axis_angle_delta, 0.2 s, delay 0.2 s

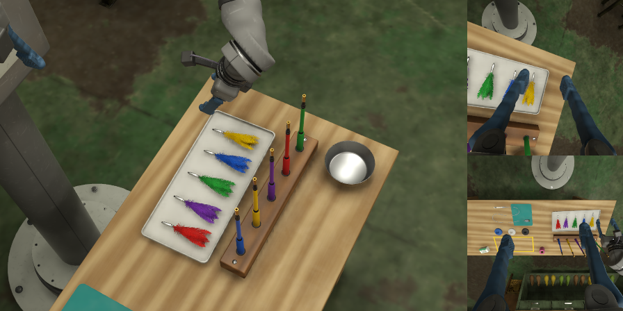R 327 -94 545, 0 0 -100, -18 98 0, 124. L 424 267 168, -43 11 -89, -15 97 20, 61. Camera 900 -373 1292, -28 41 -87, 87 50 -5

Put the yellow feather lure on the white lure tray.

done
